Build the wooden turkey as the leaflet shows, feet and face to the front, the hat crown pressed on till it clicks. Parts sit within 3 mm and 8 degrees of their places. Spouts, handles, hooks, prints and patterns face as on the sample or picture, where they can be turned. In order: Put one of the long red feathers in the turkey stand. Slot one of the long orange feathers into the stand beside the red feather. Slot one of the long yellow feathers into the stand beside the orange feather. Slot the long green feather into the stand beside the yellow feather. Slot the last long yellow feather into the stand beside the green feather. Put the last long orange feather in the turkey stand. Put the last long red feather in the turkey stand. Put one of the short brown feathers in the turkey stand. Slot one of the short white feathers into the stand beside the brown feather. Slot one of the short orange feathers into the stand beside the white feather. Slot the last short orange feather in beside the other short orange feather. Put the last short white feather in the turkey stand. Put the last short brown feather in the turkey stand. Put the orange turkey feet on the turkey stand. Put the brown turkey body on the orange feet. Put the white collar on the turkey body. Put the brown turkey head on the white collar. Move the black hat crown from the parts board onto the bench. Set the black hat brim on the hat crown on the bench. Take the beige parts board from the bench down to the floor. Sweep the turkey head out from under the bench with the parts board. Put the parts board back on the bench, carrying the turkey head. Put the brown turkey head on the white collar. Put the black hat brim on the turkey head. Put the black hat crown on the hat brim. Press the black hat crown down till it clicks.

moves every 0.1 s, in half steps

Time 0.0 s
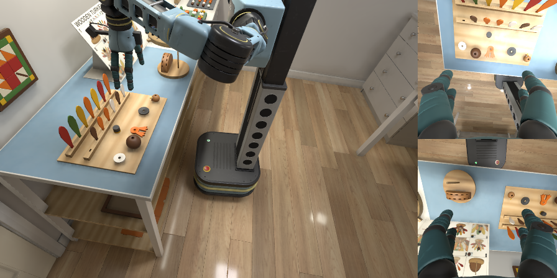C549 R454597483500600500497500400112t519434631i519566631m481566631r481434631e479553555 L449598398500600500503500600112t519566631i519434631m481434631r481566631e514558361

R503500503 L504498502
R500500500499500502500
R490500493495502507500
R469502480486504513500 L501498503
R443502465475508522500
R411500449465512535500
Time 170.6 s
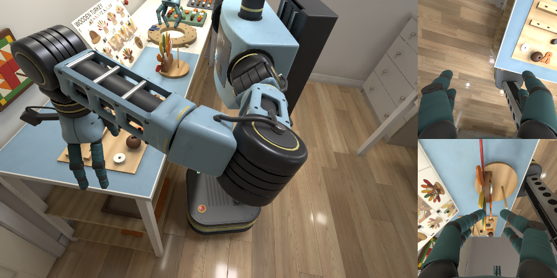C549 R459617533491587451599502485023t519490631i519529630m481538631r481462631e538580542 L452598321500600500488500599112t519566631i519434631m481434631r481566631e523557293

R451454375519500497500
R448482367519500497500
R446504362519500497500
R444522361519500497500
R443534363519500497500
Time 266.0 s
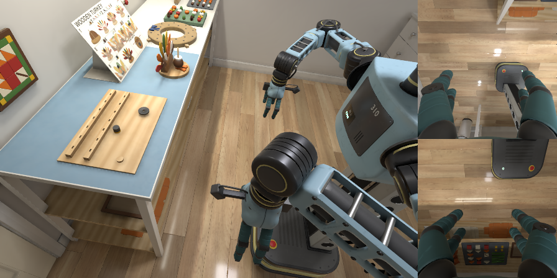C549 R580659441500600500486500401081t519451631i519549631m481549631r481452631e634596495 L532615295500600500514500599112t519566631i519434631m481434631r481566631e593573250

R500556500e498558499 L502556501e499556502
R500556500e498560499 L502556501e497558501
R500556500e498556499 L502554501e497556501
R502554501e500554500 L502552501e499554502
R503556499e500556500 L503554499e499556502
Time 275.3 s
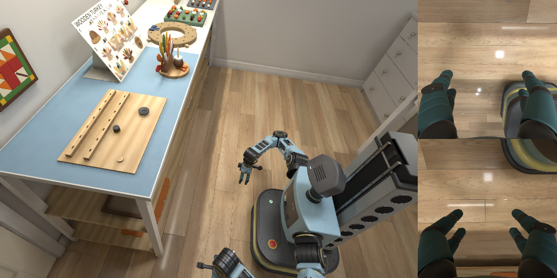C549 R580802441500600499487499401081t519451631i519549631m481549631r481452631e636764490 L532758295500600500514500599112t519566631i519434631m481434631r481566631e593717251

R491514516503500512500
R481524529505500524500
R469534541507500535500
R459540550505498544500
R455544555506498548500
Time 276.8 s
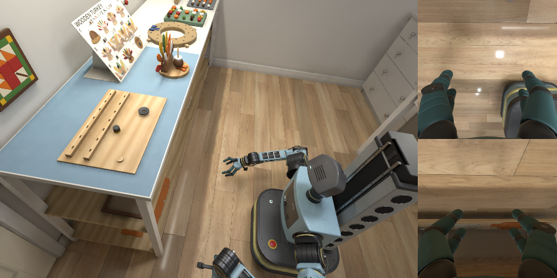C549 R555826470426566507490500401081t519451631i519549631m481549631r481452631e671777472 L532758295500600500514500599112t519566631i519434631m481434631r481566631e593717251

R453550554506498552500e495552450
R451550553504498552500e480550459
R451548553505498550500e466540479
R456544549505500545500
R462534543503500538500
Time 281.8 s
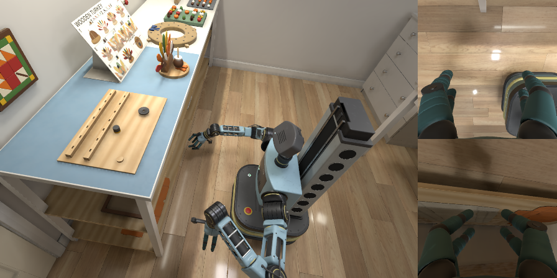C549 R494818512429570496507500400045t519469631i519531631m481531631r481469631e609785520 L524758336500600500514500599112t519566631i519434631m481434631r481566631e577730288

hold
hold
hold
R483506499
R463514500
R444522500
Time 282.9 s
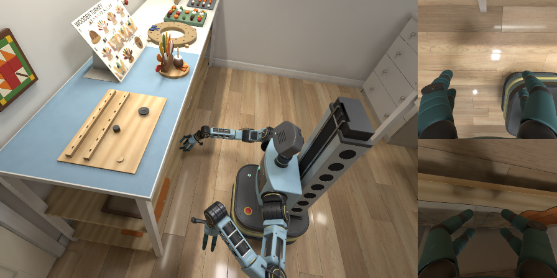C549 R478824512429571495507500400045t519469631i519531631m481531631r481469631e593787514 L524758336500600500514500599112t519566631i519434631m481434631r481566631e577730288

R422530500500498500500
R422530500
R424530500
R425530499
R431526499
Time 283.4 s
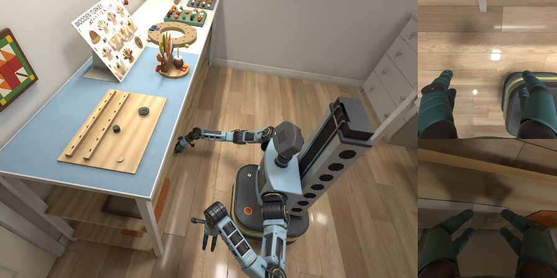C549 R461831512430571494508499400045t519469631i519531631m481531631r481469631e577785506 L524758336500600500514500599112t519566631i519434631m481434631r481566631e577730288

R442522499
R461514499
hold
hold
hold
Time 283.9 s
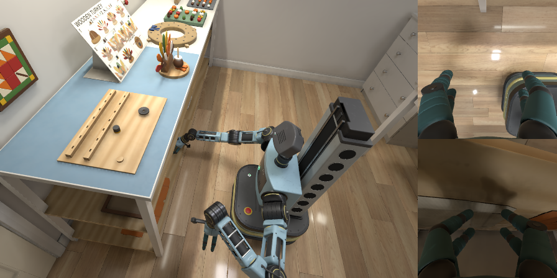C549 R455834512430571494508500400045t519469631i519531631m481531631r481469631e567780501 L524758336500600500514500599112t519566631i519434631m481434631r481566631e577730288

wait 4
R502498501
hold
hold
hold
R502502501
R502504501
R502508501
R500508500
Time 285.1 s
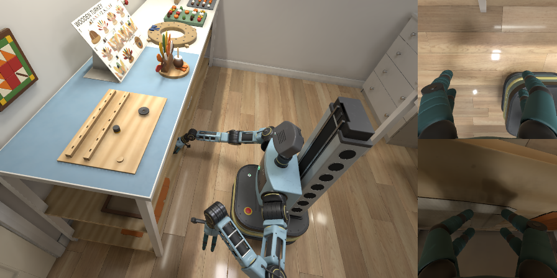C549 R455835512429571495508500400045t519469631i519531631m481531631r481469631e567780501 L524758336500600500514500599112t519566631i519434631m481434631r481566631e577730288

R500508500
R500508500
R500508500
R500508500
R501508498
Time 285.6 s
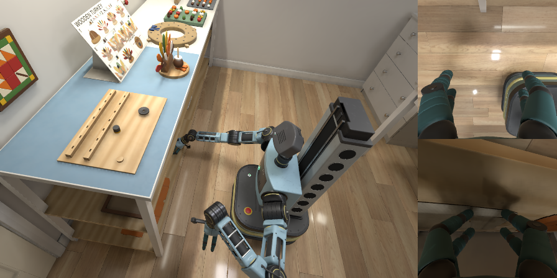C549 R455836512430571494508500400045t519469631i519531631m481531631r481469631e567780500 L524758336500600500514500599112t519566631i519434631m481434631r481566631e577730288

R501508498
R501508498
R500500500
Rt500499500
hold
R503498499
Rt500499501
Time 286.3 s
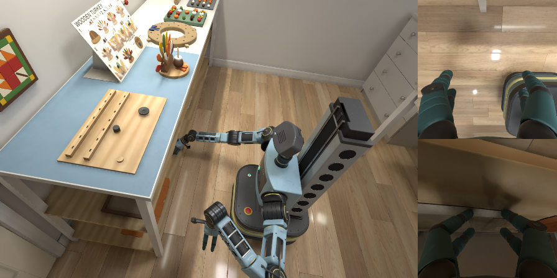C549 R455837512430571495508500400045t519469631i519531631m481531631r481469631e566780499 L524759336500600500514500599112t519566631i519434631m481434631r481566631e577730288

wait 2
R500500500t500499500
R500502500
R503502499
R509502499
R513502499
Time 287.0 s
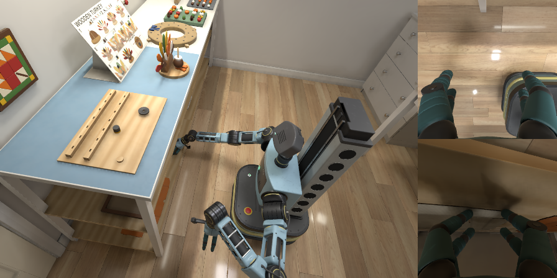C549 R455837512429571495508500400046t518469631i519531631m481531631r481469631e567781500 L524758336500600500514500599112t519566631i519434631m481434631r481566631e577730288

R516502498
R516502498
R516502498
R514502497
Rt500501500
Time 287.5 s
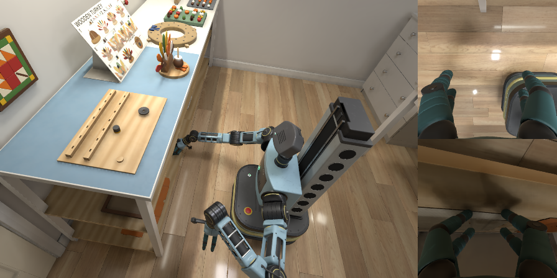C549 R458837512429571495508500400047t518468631i519531631m481531631r481469631e571783501 L524758336500600500514500599112t519566631i519434631m481434631r481566631e577730288

hold
hold
hold
R492488503
R483478508500502500500i500501500
R467476516
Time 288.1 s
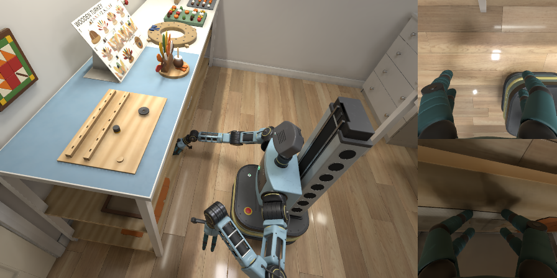C549 R458836512430571495508500400046t518469631i519531631m481531631r481469631e570783502 L524758336500600500514500599112t519566631i519434631m481434631r481566631e577730288

R452484525500504500500
R446492529500504500500
R456496523502504501500
hold
hold
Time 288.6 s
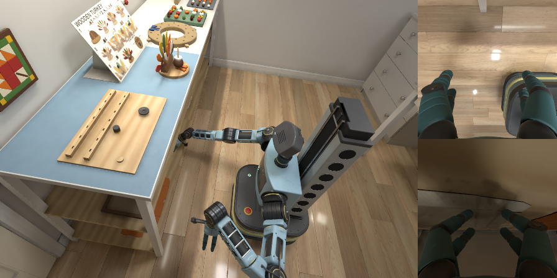C549 R449835517429570496506500400047t518469631i519531631m481531631r481469631e556769495 L524758336500600500514500599112t519566631i519434631m481434631r481566631e577730288

R498498499
hold
hold
hold
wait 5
R502504505500506506500
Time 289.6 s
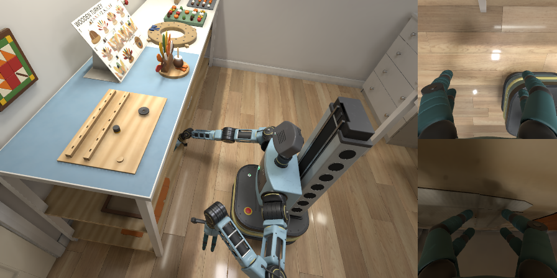C549 R449835517429571497505501400047t518469631i519531631m481531631r481469631e554767494 L524758336500600500514500599112t519566631i519434631m481434631r481566631e577730287

R507508503498510510500
R509512499498510510500
R506512496
R503510497
R501510498
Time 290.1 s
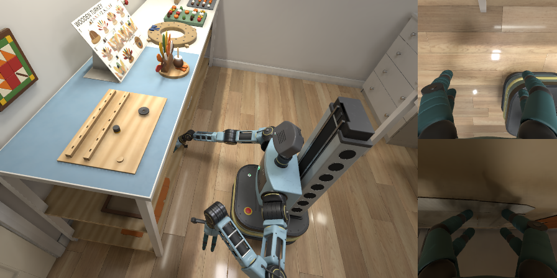C549 R449837517426567500500500400047t518469631i519531631m481531631r481469631e559773496 L524758336500600500514500599112t519566631i519434631m481434631r481566631e577730287

hold
R502508501
R503508499
Ri500499500
hold
Rt501499500
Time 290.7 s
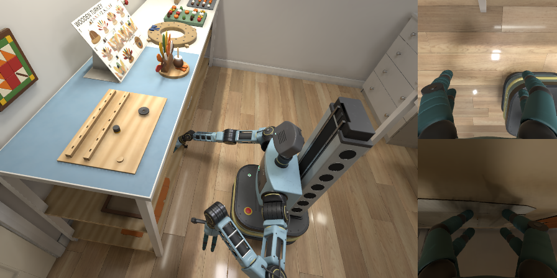C549 R449837517426567500500500400047t518469631i519532631m481531631r481469631e557772495 L524758336500600500514500599112t519566631i519434631m481434631r481566631e577730288

hold
Ri500498500
hold
R507508499
R510508498
R514508497
R518508499
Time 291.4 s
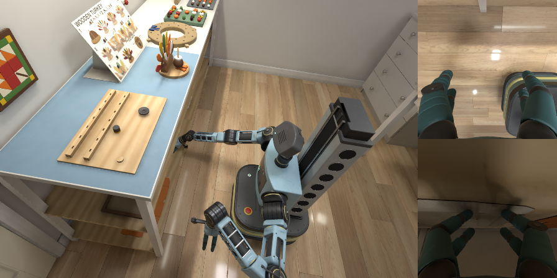C549 R450837517425567500500500400046t518468631i519531631m481531631r481469631e559774496 L524758336500600500514500599112t519566631i519434631m481434631r481566631e577730288

R519508497
R519508497
hold
hold
hold
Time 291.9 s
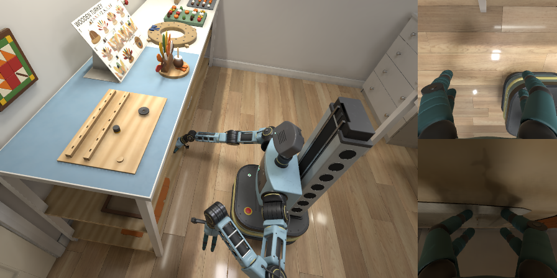C549 R452837517425566500500500400046t518468631i519530631m481531631r481469631e564778498 L524758336500600500514500599112t519566631i519434631m481434631r481566631e577730288

Ri500501501
Rt501501500
hold
Ri500502500
R507500499
R512494498t501501500
R525492498i500502500
R536492496i500501500
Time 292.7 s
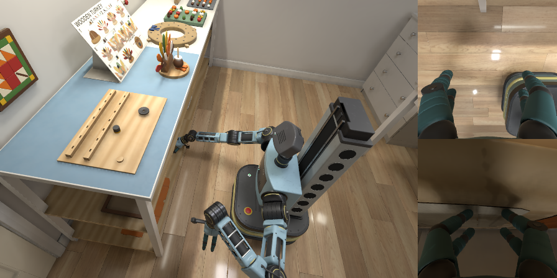C549 R453837516426567500500500400046t519469631i519531631m481531631r481469631e566780500 L524759336500600500514500599112t519566631i519434631m481434631r481566631e577730288

R542498494
R540504493t499500500
R528508495
R517508496
hold
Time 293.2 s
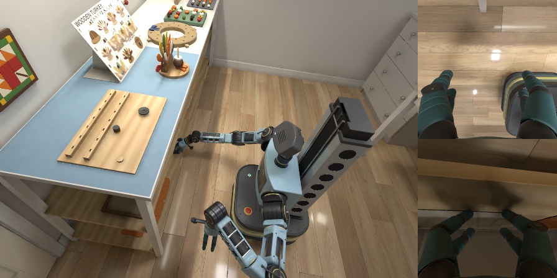C549 R460837515426567500500500400046t519469631i519532631m481531631r481469631e575785503 L524758336500600500514500599112t519566631i519434631m481434631r481566631e577730288

hold
hold
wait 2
R495502502i500499500
R490504502t500499500
R486504503
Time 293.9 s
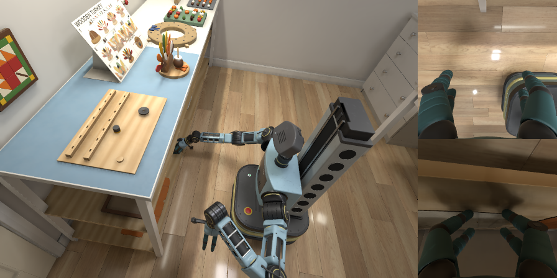C549 R459837516426567500500500400046t518469631i519532631m481531631r481469631e574785503 L524758336500600500514500599112t519566631i519434631m481434631r481566631e577730288

R484504502
R484504502
R487504501
hold
R494504500
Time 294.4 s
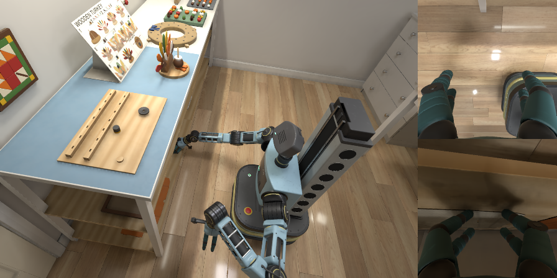C549 R457837516426567500500500400046t519469631i519531631m481531631r481469631e571783502 L524758336500600500514500599112t519566631i519434631m481434631r481566631e577730288

R494504500501498503500t500499501
hold
Rt500498501
hold
R499502497499498502500t500494501i500502500m500503500r500497500
R513492495t499493501
R534480492t499492501i500503500
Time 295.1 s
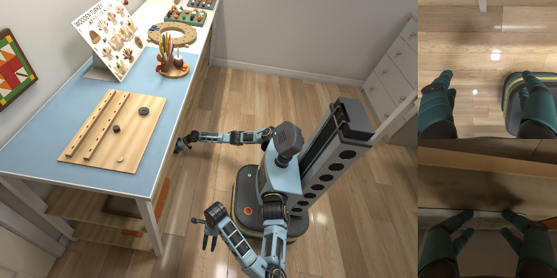C549 R457837516426567501500501400048t519468631i519532631m481533631r481467631e571783502 L524759336500600500514500599112t519566631i519434631m481434631r481566631e577730288

R565468491498498499500
R592456487500500496500t500500499i500501500
R612452482499500491500t500503500
R622448478499502487500e611504560
R625442472500502480500
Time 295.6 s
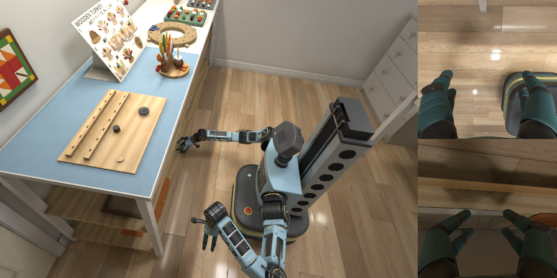C549 R474830514429570501499500400052t518465631i519534631m481534631r481466631e590788511 L524758336500600500514500599112t519566631i519434631m481434631r481566631e577730288

R624436468499502476500
R619428461498504469500
R611420458498504464500
R605414453498506458500
R599408451497506455500
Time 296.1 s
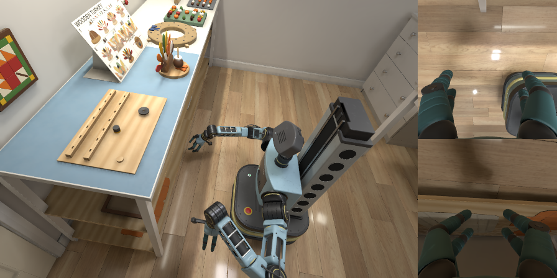C549 R497816507444583502496500400052t518466631i519534631m481534631r481466631e602783520 L524758336500600500514500599112t519566631i519434631m481434631r481566631e577730288

R595406449497508451500
R594402448497508451500
R592402448495506450500e444454520
R590402447495506450500e440436529
R589402449495506450500e440420533
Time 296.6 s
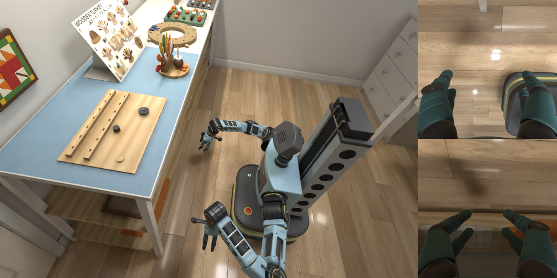C549 R514800497469595502492499400052t518466631i519534631m481534631r481466631e595776524 L524758336500600500514500599112t519566631i519434631m481434631r481566631e577730288

R587406452494508452500e446414531
R575420460496506459500e456416527
R558438470497504466500e468426524
R538462481e482446516
R521478491497502488500
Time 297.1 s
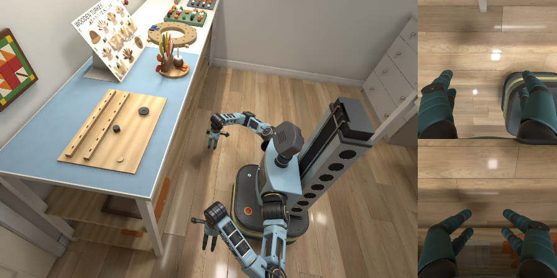C549 R529784488496600501487500401052t518466631i519534631m481534631r481466631e587761530 L524758336500600500514500599112t519566631i519434631m481434631r481566631e577730288

hold
R503496499
hold
hold
R500498500 L500498500
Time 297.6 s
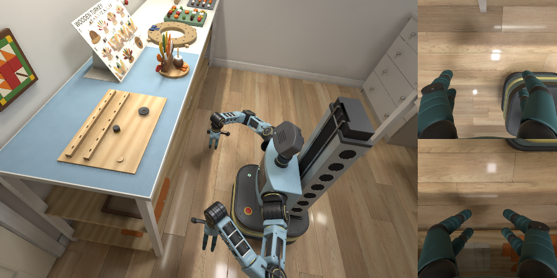C549 R531783488499600499487499401052t518466631i519534631m481534631r481466631e587760530 L524758336500600500514500599112t519566631i519434631m481434631r481566631e577730288

R502492501e498494499 L500492500e500492500
R502484501e498484499 L502484501e500484500
R502472501e498474499 L502472501e500472500
R500462500e498464499 L502462501e500464500
R500452500e496456498 L500452500e498456499
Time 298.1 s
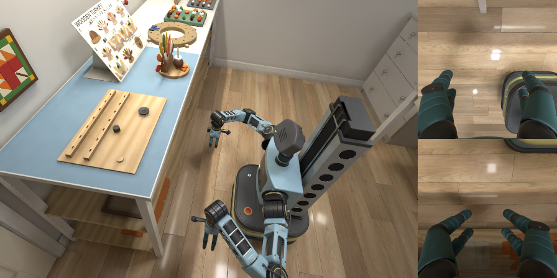C549 R531779488499600499487499401052t518466631i519534631m481534631r481466631e586756530 L524754336500600500514500599112t519566631i519434631m481434631r481566631e577727288

R500444500e494450498 L500444500e497448501
R500440500e494448498 L500440500e497446501
R500442500e496448498 L503442499e497446501
R502446501e498448499 L503444499e500446500
R503448499e498448499 L503446499e500448500
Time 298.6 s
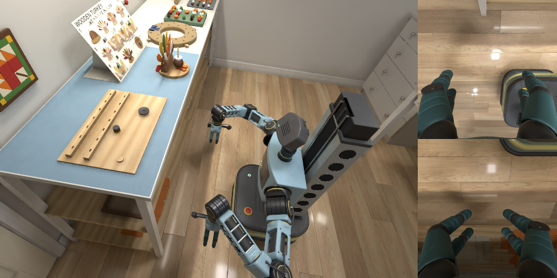C549 R531768488499600499487499401052t518466631i519534631m481534631r481466631e586747530 L524743336500600500514500599112t519566631i519434631m481434631r481566631e576717288

R503450499e498450499 L500448500e500448500
R500450500e498452499 L500450500e498450499
R500450500e498450499 L500452500e498450499
R500450500e498450499 L502450501e500450500
R502452501e500452500 L502452501e500452500
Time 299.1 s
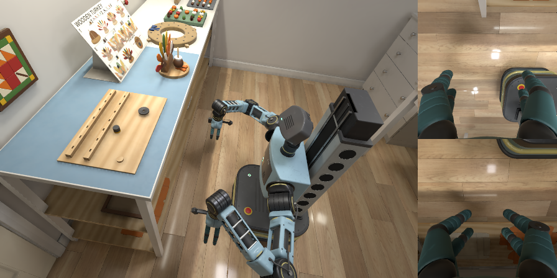C549 R531758488499600499487499401052t518466631i519534631m481534631r481466631e586737530 L524733336500600500514500599112t519566631i519434631m481434631r481566631e576707288

R502452501e498454499 L502452501e500452500
R502454501e499454497 L502454501e498454499
R500448500e499450497 L500448500e498448499
R500444500e498442499 L500442500e498444499
R500444500e498444499 L500444500e500444500
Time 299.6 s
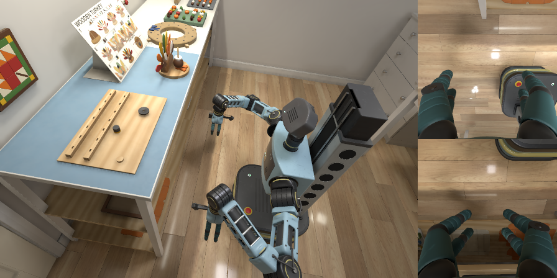C549 R531748488499600499487499401052t518466631i519534631m481534631r481466631e586727530 L524723336500600500514500599112t519566631i519434631m481434631r481566631e576697288

R502446501e498446499 L502446501e500446500
R502448501e498448499 L502446501e500448500
R502450501e498450499 L502450501e500450500
R502452501e498452499 L503452499e500452500
R500454500e498454499 L501456498e500454500
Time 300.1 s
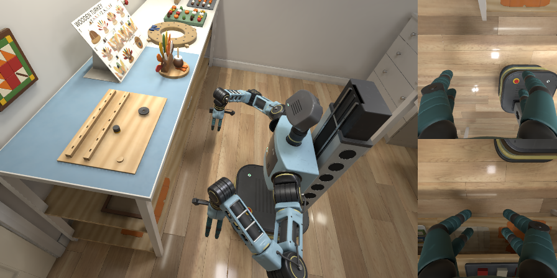C549 R531738488499600499487499401052t518466631i519534631m481534631r481466631e586717530 L524713336500600500514500599112t519566631i519434631m481434631r481566631e576687288

R500452500e498454499 L500452500e500454500
R501454498e498454499 L502454501e498454499
R503452499e499452497 L502452501e498452499
R502448501e501448498 L502448501e500446500
R502444501e500444500 L502444501e500442500
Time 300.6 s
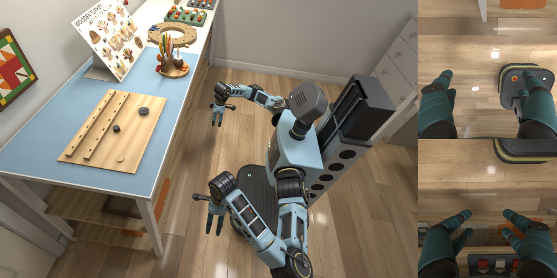C549 R531729488499600499487499401052t518466631i519534631m481534631r481466631e586708530 L524704336500600500514500599112t519566631i519434631m481434631r481566631e576678288

R502446501e498444499 L500444500e500444500
R502448501e498448499 L502448501e500448500
R502450501e498450499 L501448498e500450500
R500452500e498452499 L503450499e500452500
R500452500e498452499 L502450501e500452500
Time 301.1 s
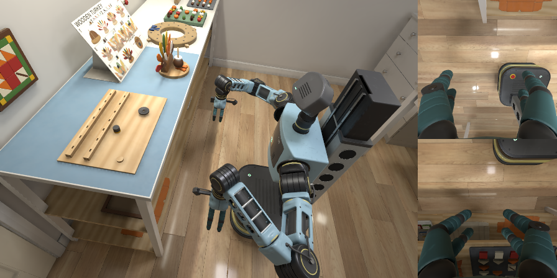C549 R531719488499600499487499401052t518466631i519534631m481534631r481466631e586698530 L524694336500600500514500599112t519566631i519434631m481434631r481566631e576668288

R500452500e498452499 L502452501e498452499
R502452501e499452497 L502452501e498450499
R502446501e498448499 L502448501e500446500
R503450499e498450499 L502450501e500448500
R503450499e498450499 L500450500e500452500
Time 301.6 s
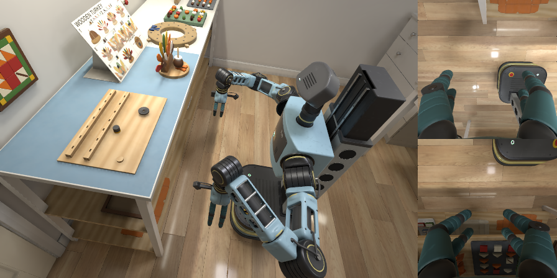C549 R530710488499600499487499401052t518466631i519534631m481534631r481466631e586688530 L524685336500600500514500599112t519566631i519434631m481434631r481566631e576658288

R502456501e501452498 L500456500e500454500
R502462501e504454500 L501462498e501456498
R502472501e503464499 L503472499e503466499
Re501478498
L502492501
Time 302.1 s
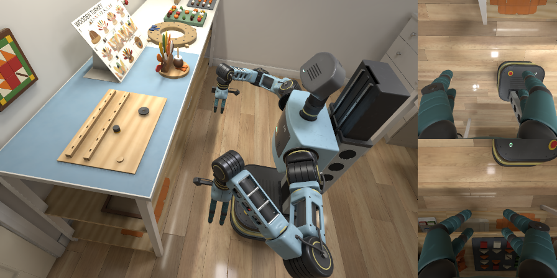C549 R531703488499600499487499401052t518466631i519534631m481534631r481466631e587680530 L524679336500600500514500599112t519566631i519434631m481434631r481566631e577651287

hold
hold
hold
R502494501 L502494501
R500488500e496490498 L502488501e497490501
R500480500e496480498 L502478501e498482499
